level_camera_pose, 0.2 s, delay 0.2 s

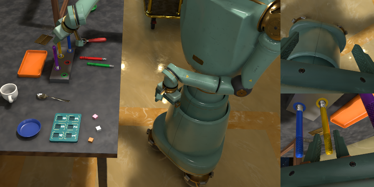R -301 792 1075, -49 81 33, -56 0 -83, 26. L 195 1047 942, 0 100 0, -65 0 76, 110. Camera 1712, 5 72 70, 100 -7 0
R425698519451581533444500417026 L549762485500600500435500576110

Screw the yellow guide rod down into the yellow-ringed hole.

R424696519492599506444500417026
